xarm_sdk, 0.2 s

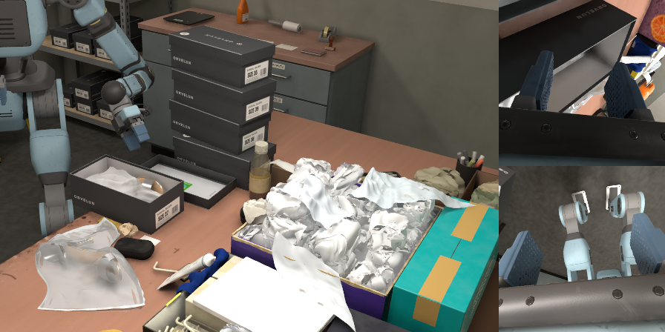R 509 45 348, 0 0 -100, 0 -100 0, 94. L 434 455 161, 58 36 -73, 60 41 69, 56. Camera 2137 364 963, -86 23 -46, 23 97 4
right.set_servo_cartesian([509.2, 45.1, 348.3, -180.0, 0.0, 0.0])
right.set_gripper_position(850)
left.set_servo_cartesian([434.0, 454.6, 160.8, 136.6, 1.3, 123.5])
left.set_gripper_position(506)

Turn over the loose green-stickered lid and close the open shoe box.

right.set_servo_cartesian([509.3, 45.0, 348.0, -180.0, 0.0, 0.0])
left.set_servo_cartesian([412.7, 454.4, 149.7, 129.6, -4.1, 122.6])
